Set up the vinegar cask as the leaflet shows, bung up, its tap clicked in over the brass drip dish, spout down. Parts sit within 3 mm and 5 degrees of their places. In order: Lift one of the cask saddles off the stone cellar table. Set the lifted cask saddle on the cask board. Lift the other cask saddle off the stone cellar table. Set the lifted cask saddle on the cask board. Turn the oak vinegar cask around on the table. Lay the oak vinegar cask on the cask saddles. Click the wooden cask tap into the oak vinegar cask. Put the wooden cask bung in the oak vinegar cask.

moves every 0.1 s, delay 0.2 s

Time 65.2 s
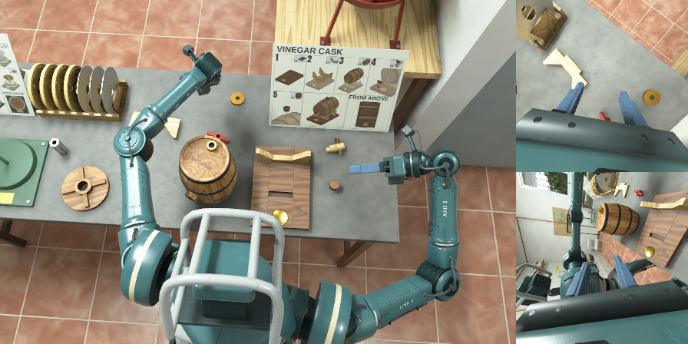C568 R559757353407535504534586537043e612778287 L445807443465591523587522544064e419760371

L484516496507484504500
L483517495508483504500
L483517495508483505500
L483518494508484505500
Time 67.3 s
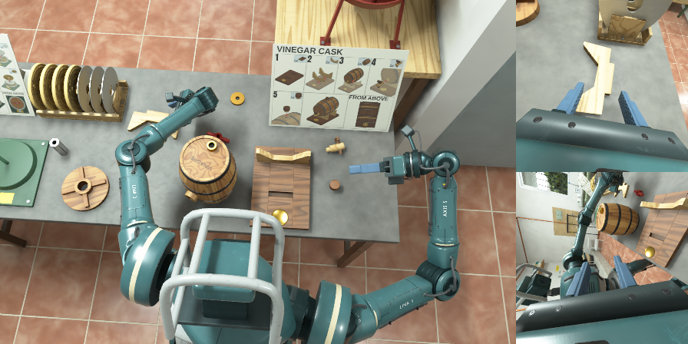C568 R559757353407535504534586537043e612778287 L420832434430571513519500598064e415775369

L482519507501500499500
L484518506
L487514504
L494507501500500500500
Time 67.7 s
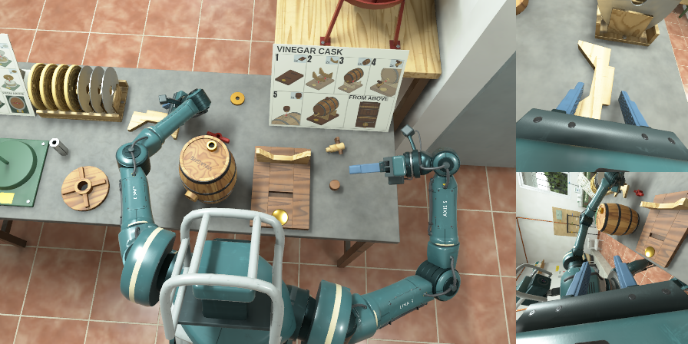C568 R559757353407535504534586537043e612778287 L413840436431571514518499598064e414778368

L498502500
hold
L500500500500500500460
L500500500500500500460
L500500500500500500460
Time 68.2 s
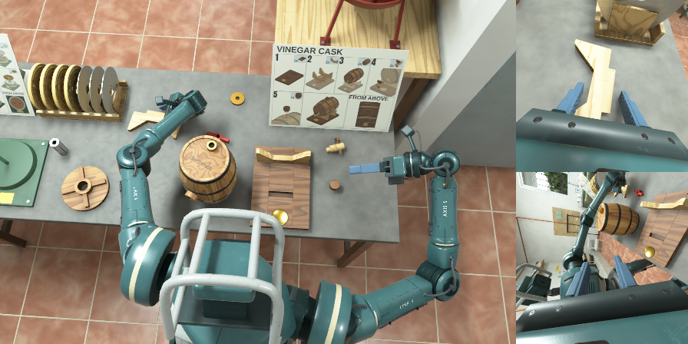C568 R559757353407535504534586537043e612778287 L410842437431571513518499598064e414780368

L500500500500500500460
L500500500500500500460
L500500500500500500490
L500500500500500500490
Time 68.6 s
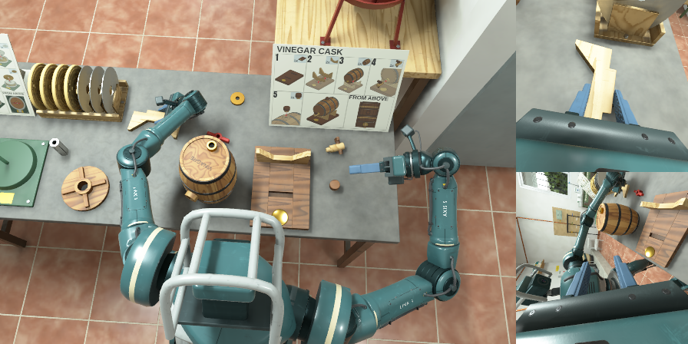C568 R559757353407535504534586537043e612778287 L410842437431571513518499598040e414780368

L500500500500500500490
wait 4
R491509501 L500488500
R481518502 L501475500
R479520501 L504463501498503499500
R483517501 L508458501497507498500
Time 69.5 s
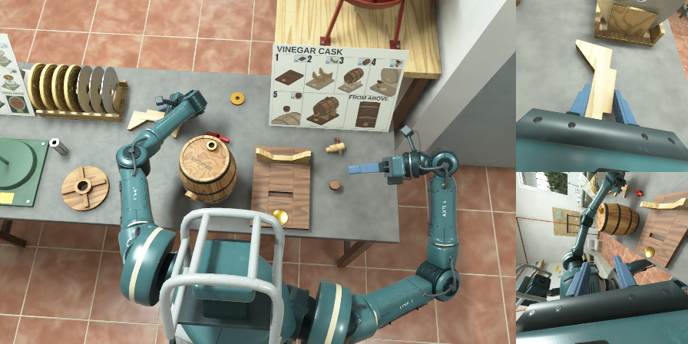C568 R557758353407535504534586537043e612779287 L410841437431571514518499598039e413779368

R489512501 L514468501495511497500
R494506500 L520485501493514496500
R498503500499500500500 L523494502493516496500
R499501500 L523496502493517495500
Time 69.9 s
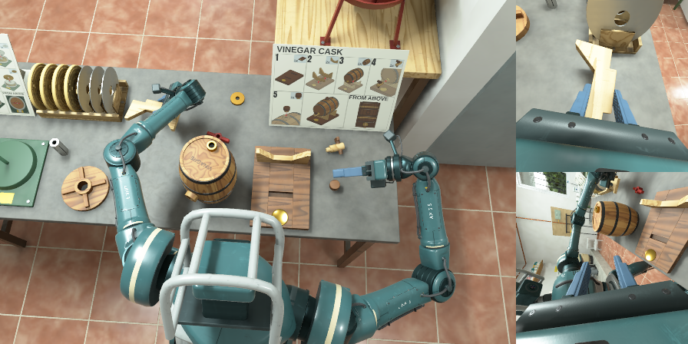C568 R550765353406535504534586537043e611783286 L414825437435574517528502596039e408771368

L523497502492517495500
L523497502493517495500
L523497501493517495500
L523496500493517495500
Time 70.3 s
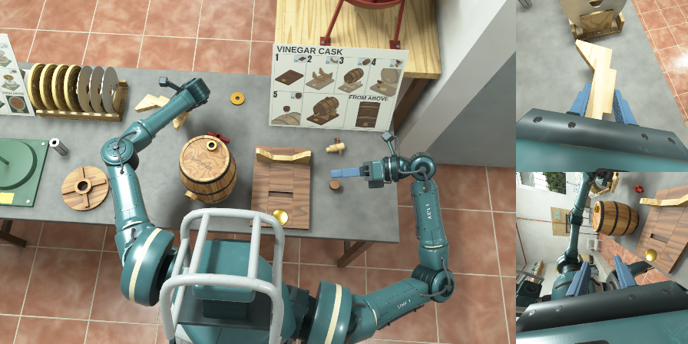C568 R549766353406535504534587536043e611783286 L424823438445580524551510585039e408769368

L522496500494516495500
L523496499494517495500
L523496498494517496500
L523495497495518496500
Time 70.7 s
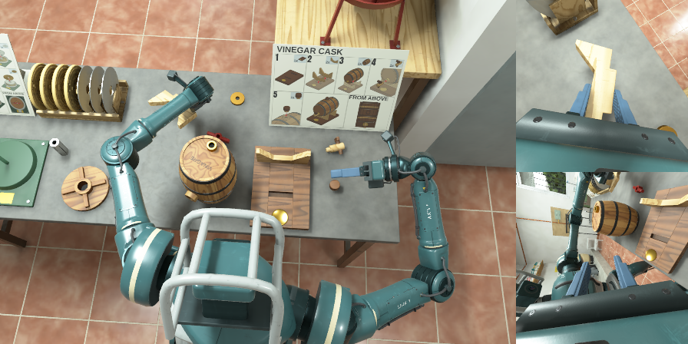C568 R549766353406535504534587536043e611783286 L434822438458587528572513568039e408768368

L523495496495518496500
L522495496495517496500
L522494496496518496500
L522493495496518496500
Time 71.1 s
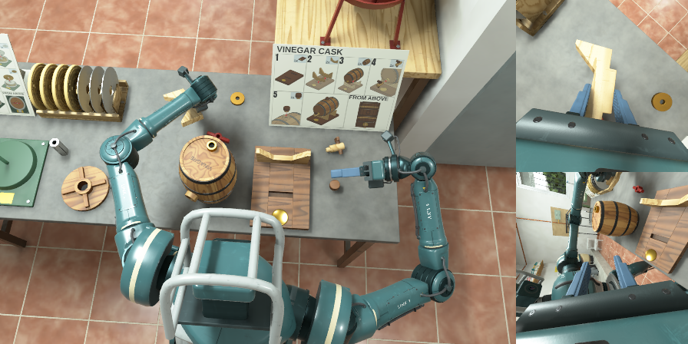C568 R549766353406535504534587536043e611783286 L444820437472591530588513545039e408767368

L522493494496518497500
L522494493497518497500
L522493492498518496500
L521492491498518496500
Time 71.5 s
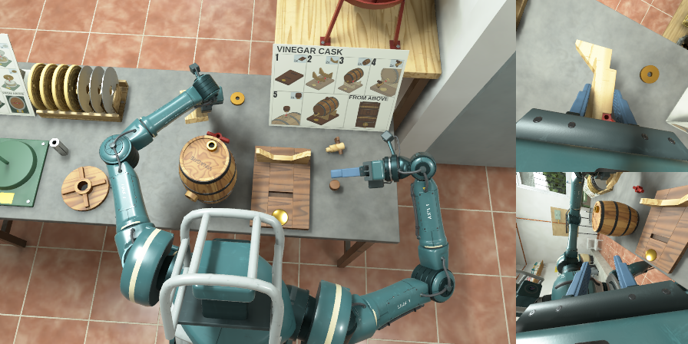C568 R549766353406535504534587536043e611783286 L454817435485594530598510518039e408766368

L520492490498518497500
L520493490498518497500
L520492490499519496500
L520492489499518496500
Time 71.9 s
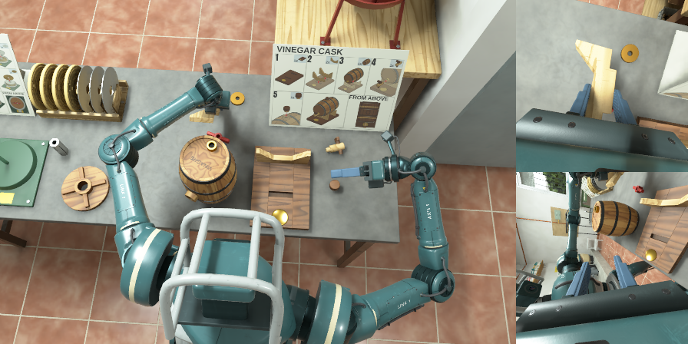C568 R549766353406535504534587536043e611783286 L464814432498596529599505490039e408766368

L520492488499518496500e499496500
L520492488500519497500
L518491487500519497500
L518490486500518496500
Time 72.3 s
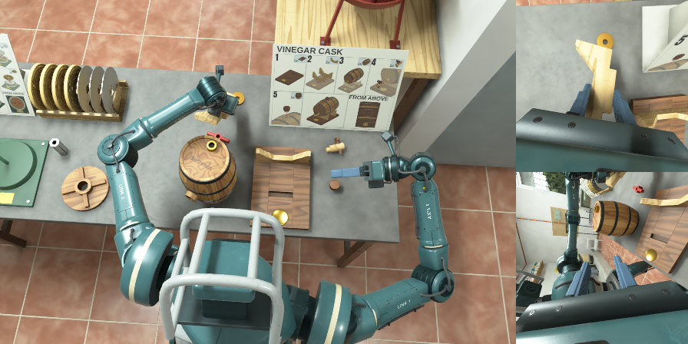C568 R549766353406535504534587536043e611783286 L473811427511596526593499463039e408765368

L518490486501518496500
L518491485502518496500
L517491484502518496500
L517490484502518496500
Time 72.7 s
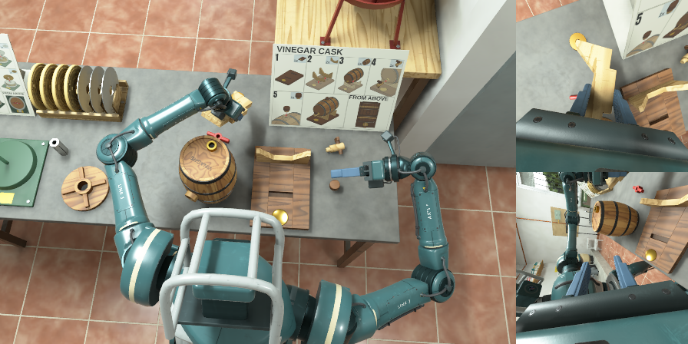C568 R549766353406535504534587536043e611783286 L481807421523595522578495438039e407764368

L516490484502518496500
L516490482502518495500
L515490482503518495500
L515490482504518495500
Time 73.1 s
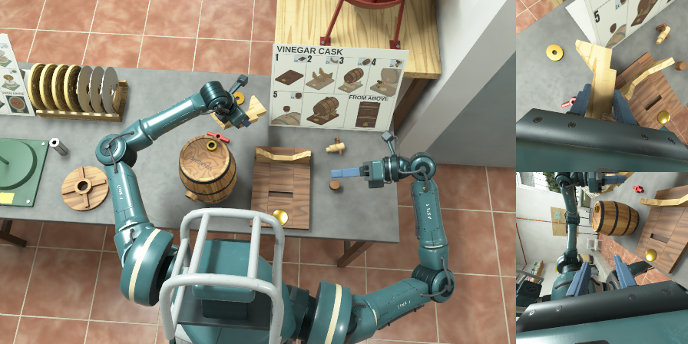C568 R549766353406535504534587536043e611783286 L489803414534592518558494419039e407765368

L514490481503518495500
L514489480504518495500
L513489480504517495500
L513489480504517494500
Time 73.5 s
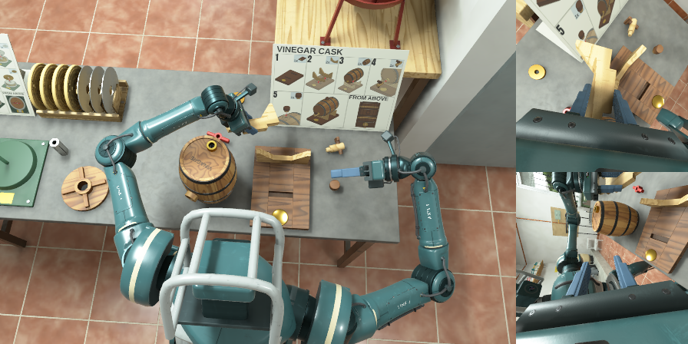C568 R549766353406535504534587536043e611783286 L496798406545589511533495406039e406766368

L512489480505517494500
L511489479506517494500
L510489478506517494500
L510489478505517494500
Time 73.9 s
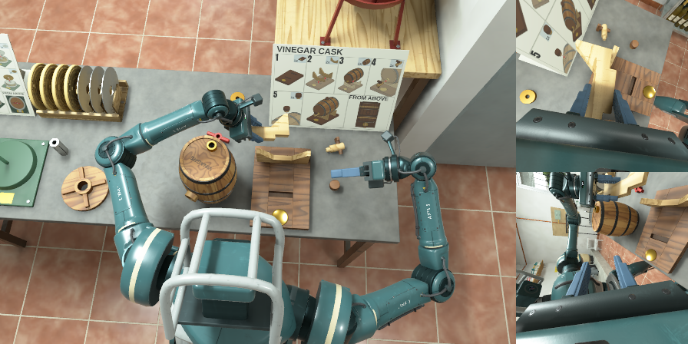C568 R549766353406535504534587536043e611783286 L502794397554584504507501400039e406767367

L510489478506516493500
L509489477507516493500
L508489477507516493500
L507489477507516493500
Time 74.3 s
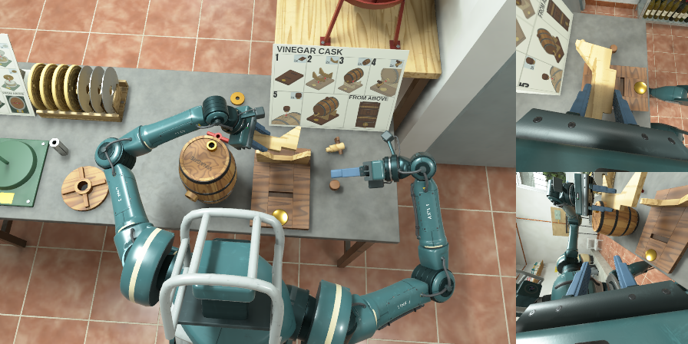C568 R549766353406535504534587536043e611783286 L506789387562579497482511402039e405768367

L507490477507516492500e498500499
L506490477507515492500e498501499
R500500500 L506489476508515492500
L505489475508515491500
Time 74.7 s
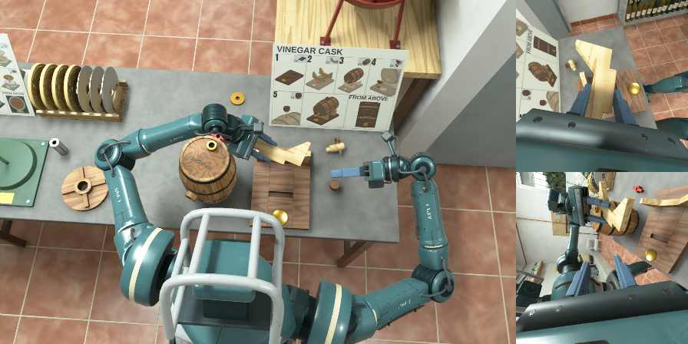C568 R549766353406535504534587536043e611783286 L510784377568572490461525411039e404769366

L505490476508514491500
L505490477508514492500
L504492482506511494500
L502495487504508496500
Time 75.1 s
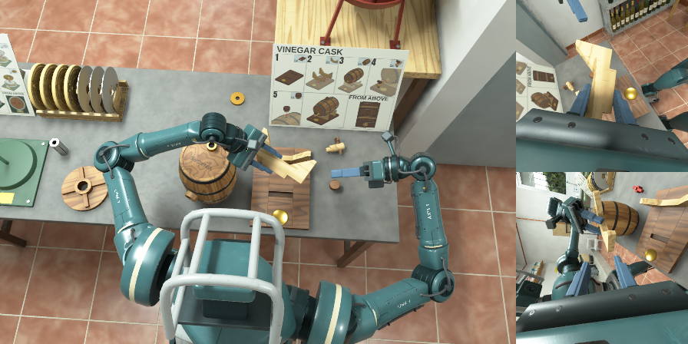C568 R549766353406535504534587536043e611783286 L512779367574565483447541426039e403771366

L501497493502504497500
L501498497
L500499499500501499500
hold
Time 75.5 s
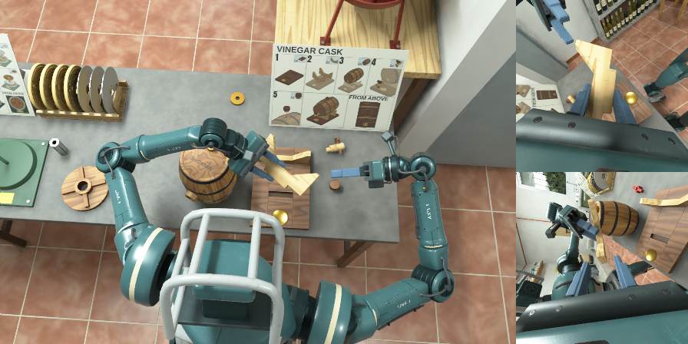C568 R549766353406535504534587536043e611783286 L514777361576561478441550437039e404773366

hold
hold
hold
R492502497501501500500
R482505495
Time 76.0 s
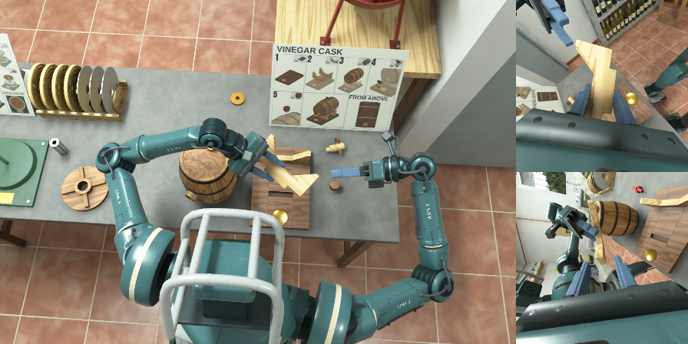C568 R549766353406535504534587536043e611783286 L514777360576561477441550437039e404773366

R472509495500501500500
R465512496500501500500
R462514498
R463514501
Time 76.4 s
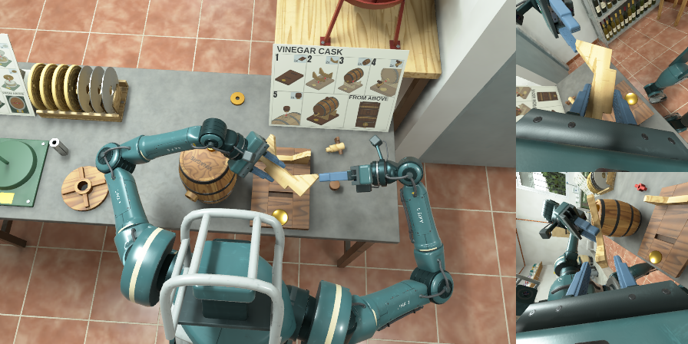C568 R540769351407535505535586536043e611785285 L514777360576561477441550437039e404773366

R470511502
R479508502
R490504501500501500500
hold
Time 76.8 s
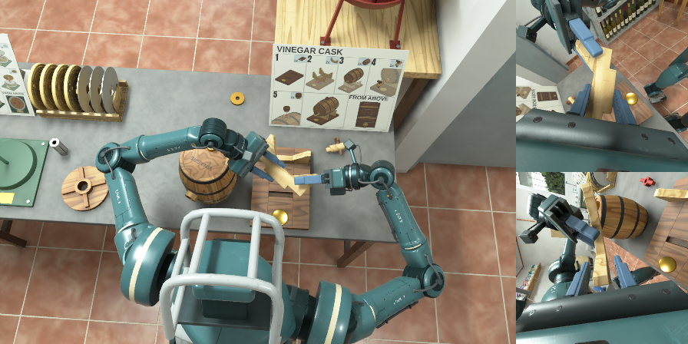C568 R525774352407535505535586536043e608789289 L514777360576561477441550437039e404773366

hold
R500500500500500500460
R500500500500500500460
R500500500500500500460
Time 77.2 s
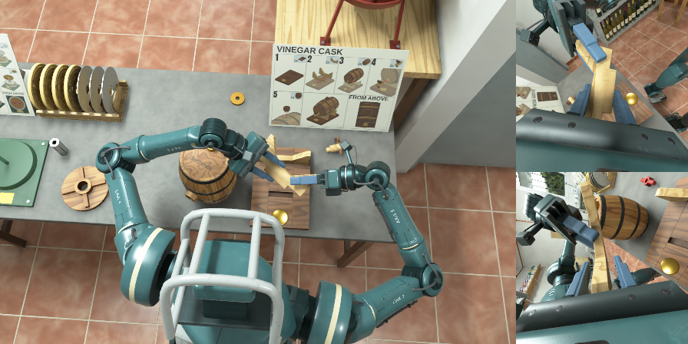C568 R523775352407535506535586536043e607790289 L514777360576561477441550437039e404773366

hold
hold
hold
hold
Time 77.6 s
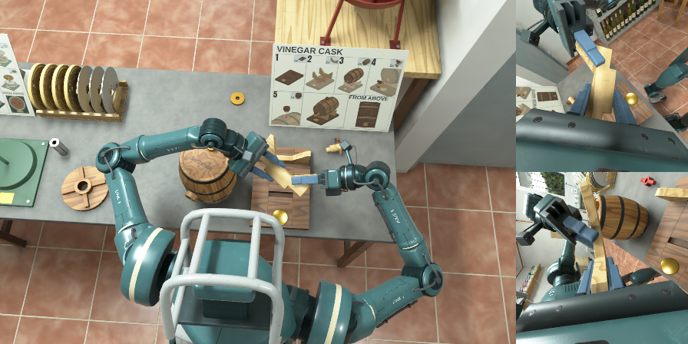C568 R523775352407535506535586536018e607790289 L514777360576561477441550437039e404773366

hold
L500500500500500500521
hold
hold
hold
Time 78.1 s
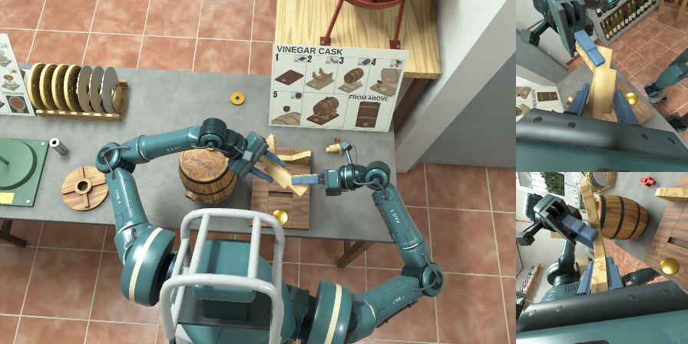C568 R523775352407535506535586536018e607790289 L514777360576561477441550437049e404773366

hold
hold
L492494502
L478482506
L470476509
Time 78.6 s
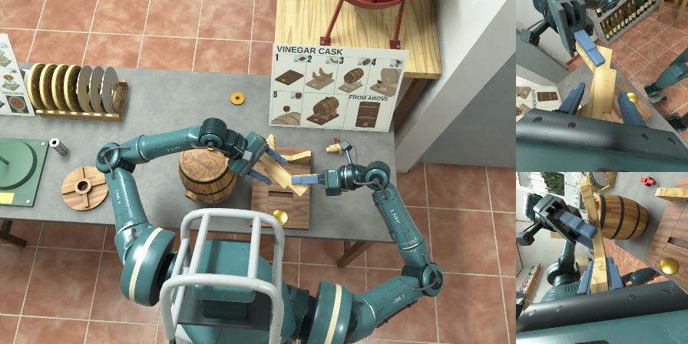C568 R523775352407535506535586536018e607790289 L513777360576561477441550437060e404773366

L470476509
R500500501502499499500 L477481507
R501499501505497498500 L487489504
R501498502508494496500 L494495502500500501500
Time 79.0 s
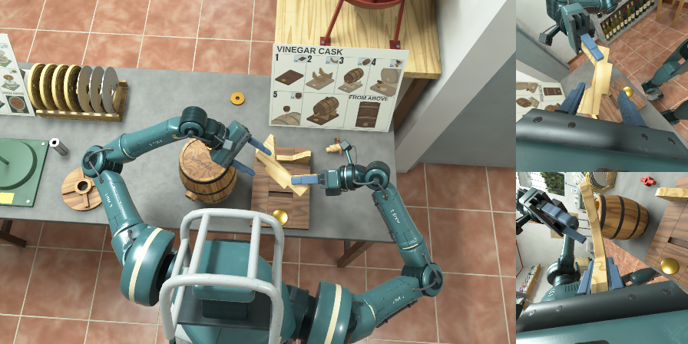C568 R523775352407536506535586536018e607790289 L501767364576561478441551437060e396770363

R502499504511492494500 L498498501
R502501505513490493500
R501504504514490493500 L499500500
R502507504514490492500
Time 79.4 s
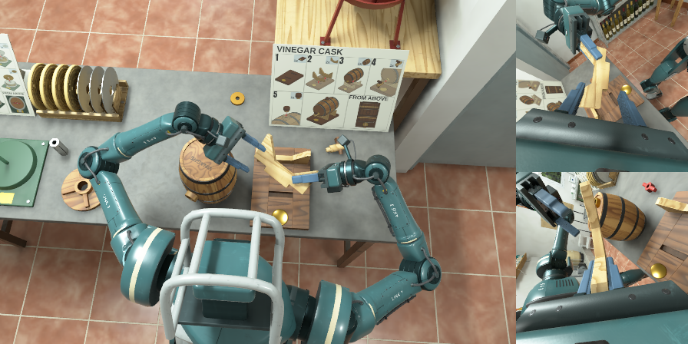C568 R524775353409542502537578551018e606788293 L499765365576561478441550437060e394768362

R502511504514490492500 L500500500
R502514505513490493500
R502517505513490493500
R503520506514490493500
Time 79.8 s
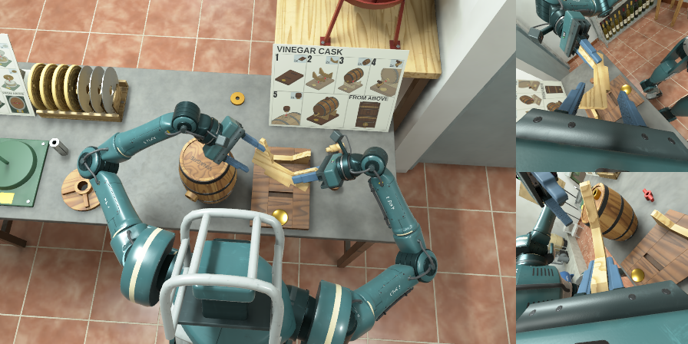C568 R525779355415552498535560572018e604787298 L498765365576561478441550437060e394768362

R503523505514490492500
R502525505514490492500
R502527505514490493500
R502531506514490493500
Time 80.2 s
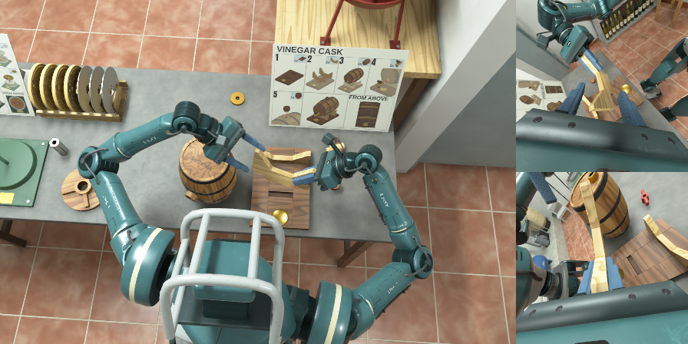C568 R526788357422562498528539587018e602788300 L499765365576561477441550437060e394768362

R503535506513491493500
R503538506513491493500
R503542506514490492500
R502542505512491493500
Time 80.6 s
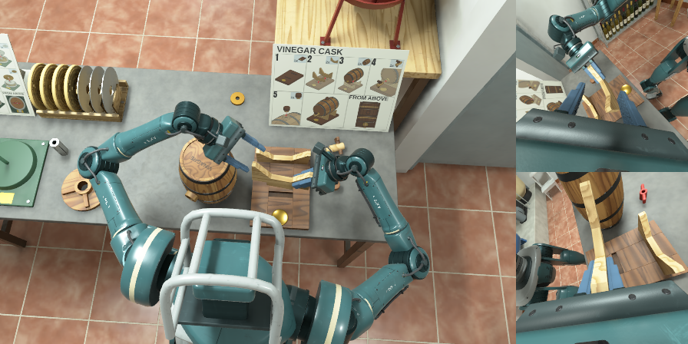C568 R527803360429570500518518597018e600792299 L499765365576561477441550437060e394768362

R501542504509493495500
R501535502505496497500
R501524501502499499500
R500513500
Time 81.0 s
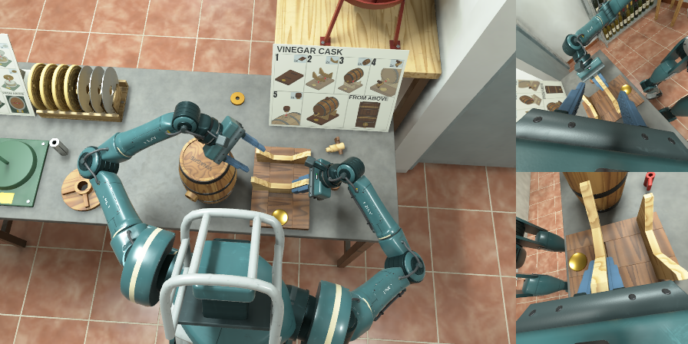C568 R528821362436576504506501600018e599797297 L499765365576561477441550437060e394768362

R500506500
R500502500
hold
R500500500
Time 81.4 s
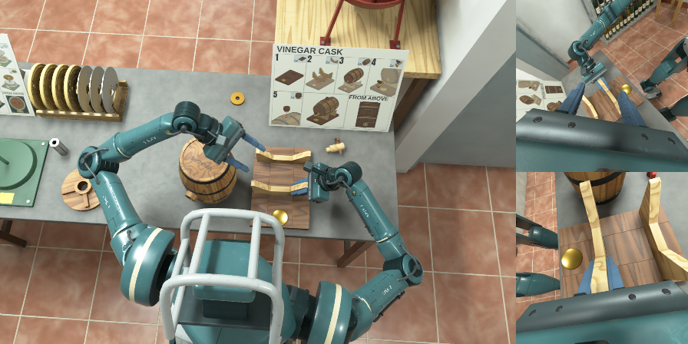C568 R528826363436577504506500600018e598799295 L499765365576561477441550437060e394768362

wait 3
R501503499502499500500
R502506499503499500500
R501506500
R500504500
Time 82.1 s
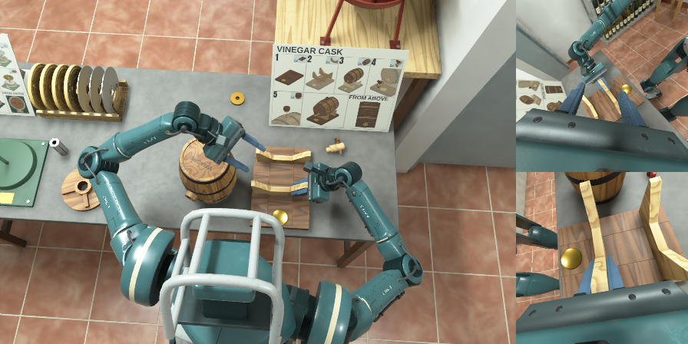C568 R528827362436577505506498600018e598800295 L499765365576561477441550437060e394768362

R500504500
R500504500
R500503500
R499503499499500501500
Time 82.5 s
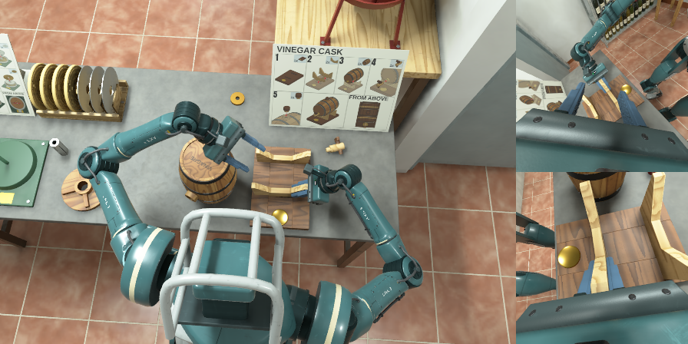C568 R528829362436577506505497600018e598801294 L499765365576561477441550437060e394768362

R499504500498500503500
R500505500498500504500
R501506500499500505500
R502507500500500505500
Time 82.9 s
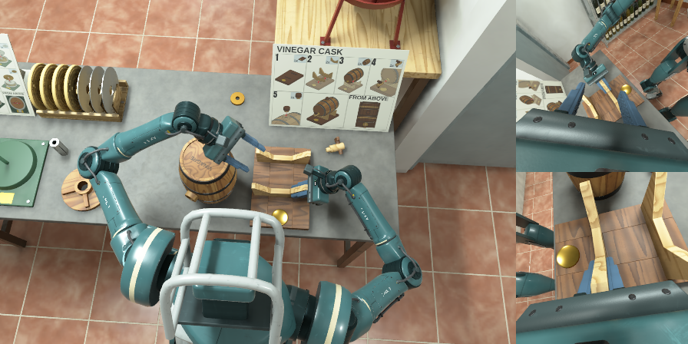C568 R528831362434575505506499600018e598801293 L499765365576561477441550437060e394768362

R501508500501500504500
R501508500
R500505500500500501500
hold
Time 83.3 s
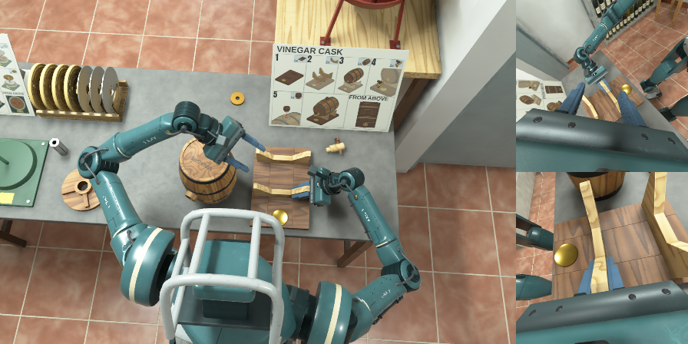C568 R528834362430571504506499600018e597804291 L499765365576561477441550437060e394768362

hold
R500505500500500500522
hold
R500502500
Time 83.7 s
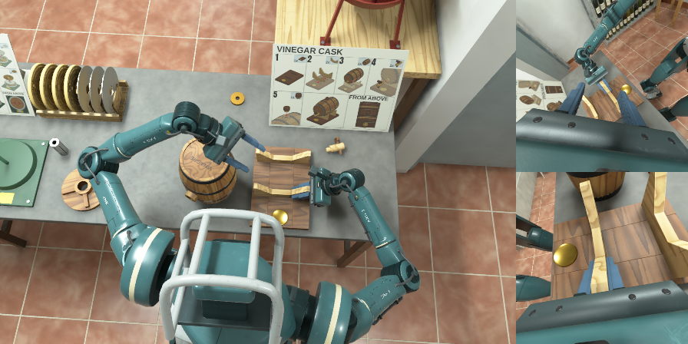C568 R528834362429570505506499600018e597804291 L498765365576561478441550437060e394768362

hold
R501498500
R506493500
R513486499
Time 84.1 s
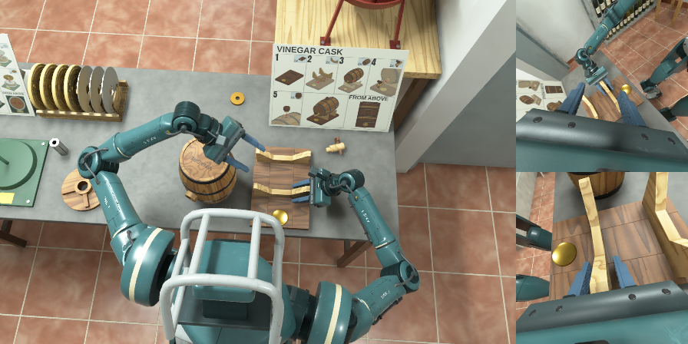C568 R529836362429570505506499600040e597804291 L498765365576561477441550437060e394768362

R522478498
R527471499
R528468499
R527467498
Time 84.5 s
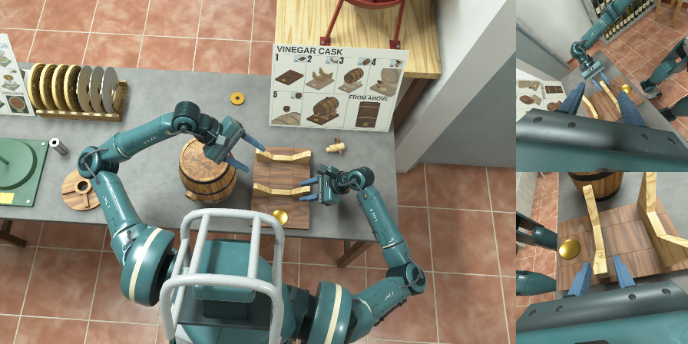C568 R536828362429570505506499600040e600801290 L499765365576561477441550437060e394768362

R522464498
R516462499
R511468500
R507477500
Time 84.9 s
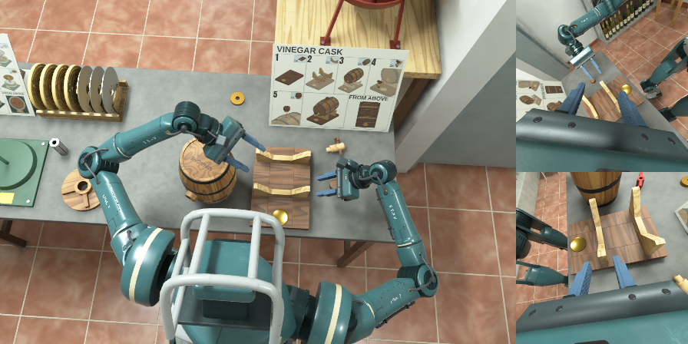C568 R546813361429570505506499600040e605794288 L499765365576561477441550437060e394768362

R503488500
hold
hold
hold
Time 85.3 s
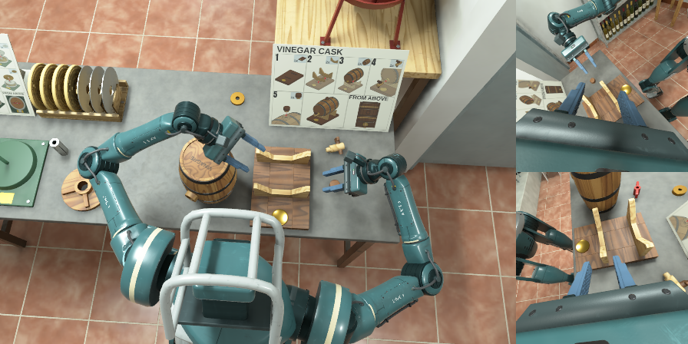C568 R549804361429570504506499600040e607790290 L499765365576561477441550437060e394768362

B496498505
B487491518
B476482536
B467475550
B462471557
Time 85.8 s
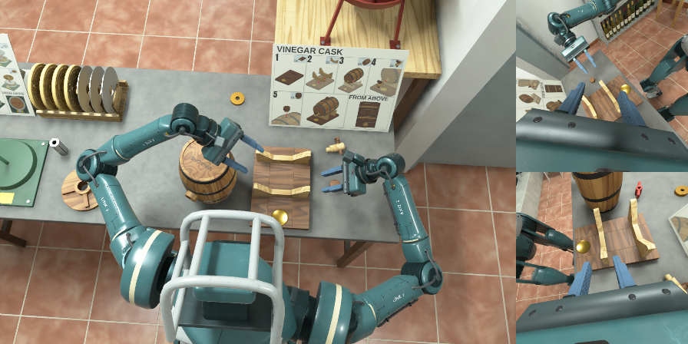C568 R547805361429570503503500600040e607790290 L497765363576561479442550436060e393768357

B461470558
B467475551
B477482537
B489491518
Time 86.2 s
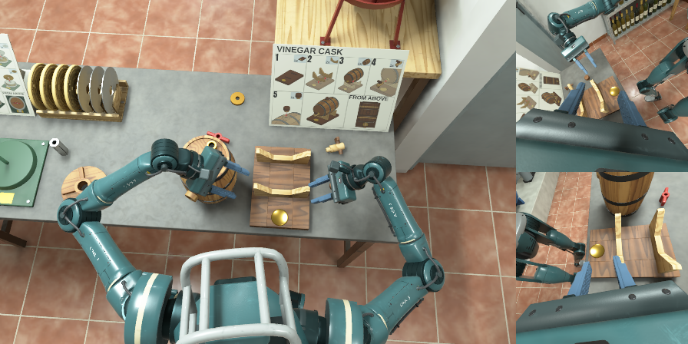C568 R538804351430570491487499599040e608790291 L488764345579561492454550427060e386768322

hold
hold
hold
hold
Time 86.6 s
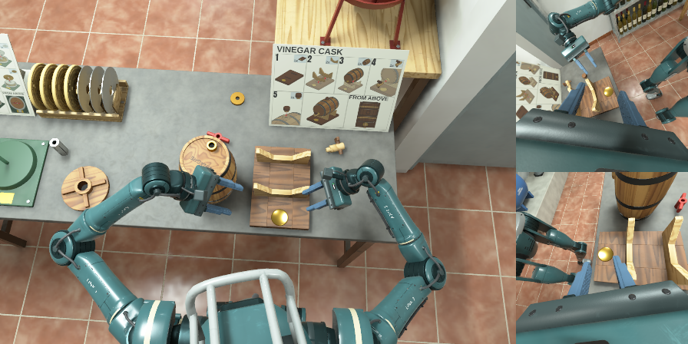C568 R535804346430570486480499598040e609790292 L485764337579561498459550424060e385768308

hold
hold
L499501504498497501486
L498502508497493503500
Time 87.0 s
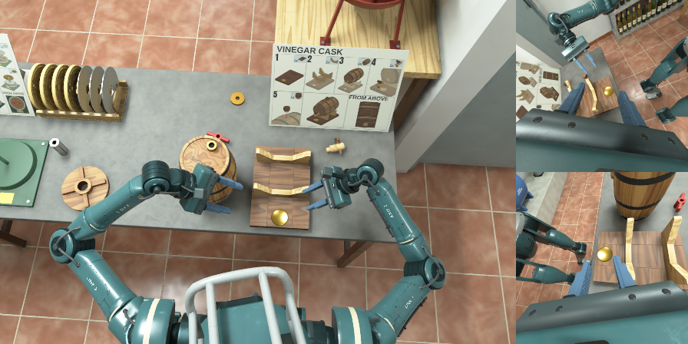C568 R535804347430570486480499598040e609790292 L485765338579561497459550424060e385768308

L496503512495489505500
L495504515494486506500
L495505517493485507500
L495505516493485507500
